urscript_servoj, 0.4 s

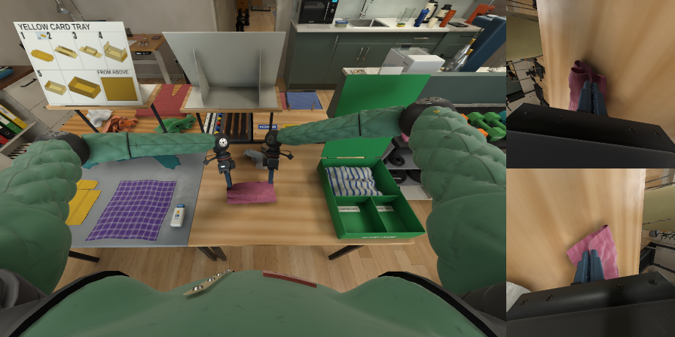R joints 81 32 -115 97 113 -76 -32, 608 -86 53, -60 5 -80, -80 0 60, 3. L joints 69 41 -100 102 107 -79 -31, 587 117 56, -59 -18 -79, 80 0 -60, 2. Torso joints 832. Base. Head 0 52. Camera 143 1 763, 61 0 -79, 0 -100 0
servoj([1.4079, 0.5518, -2.0000, 1.6933, 1.9797, -1.3222, -0.5598]) # right
rq_move(249) # right
servoj([1.2090, 0.7069, -1.7392, 1.7717, 1.8618, -1.3865, -0.5400]) # left
rq_move(251) # left
set_torso([0.832])
set_base([0.000, 0.000, 0.0000])
set_head([0.0017, 0.9063])

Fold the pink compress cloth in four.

servoj([1.4855, 0.6054, -2.0003, 1.8340, 1.9524, -1.2989, -0.4735]) # right
rq_move(242) # right
servoj([1.2696, 0.7511, -1.7340, 1.8870, 1.8455, -1.3734, -0.4682]) # left
rq_move(246) # left
set_base([0.000, 0.000, 0.0003])
set_head([0.0001, 0.9045])
